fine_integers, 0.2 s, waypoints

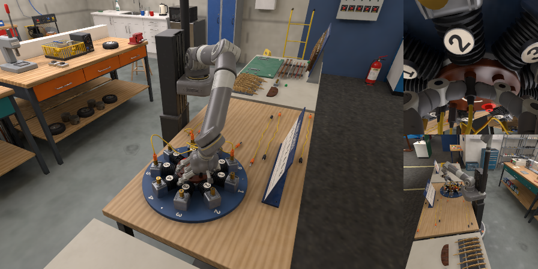R 226 -559 930, -22 35 -91, -89 -46 4, 8, tips 0 -17 157, 30 95 176, 0 14 160, -30 94 176. Base. Camera 435 -1296 1644, -22 80 -56, 97 26 0
22629,-55862,92954,-24705,15241,5628,817,0,-1717,15747,3034,9498,17618,0,1429,15987,-3034,9429,17619,0,0,0

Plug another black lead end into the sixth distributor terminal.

22637,-55870,92868,-24691,15229,5628,1166,0,-2018,15747,3034,9515,17597,0,1629,15987,-3034,9504,17626,-1,0,1
